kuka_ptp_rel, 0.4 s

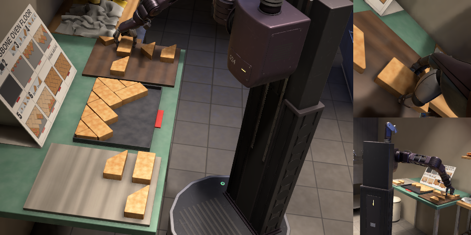R joints 88 116 -122 103 51 -25 47, 250 -565 841, 0 0 -100, 84 -55 0, 50, tips 13 9 105, 20 71 106, 5 71 105, -8 34 52, -17 33 47. Torso joints 668. Base. Camera 889 937 1876, -39 -65 -65, -89 45 8

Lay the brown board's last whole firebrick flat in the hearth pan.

PTP_REL {A1 -5.97, A2 1.71, A3 8.78, A4 3.96, A5 10.80, A6 -0.65, A7 -12.70}
GRIP(34.5)
SET_thumb({thumb_x 0.0, thumb_y 1.0, thumb_z -0.4})
SET_index({index_x -0.2, index_y -1.7, index_z -0.5})
SET_middle({middle_x 0.0, middle_y -1.8, middle_z -0.1})
SET_ring({ring_x 0.1, ring_y 0.0, ring_z -2.5})
SET_little({little_x -0.3, little_y 0.1, little_z -2.2})
SET_torso({t1 1.3})
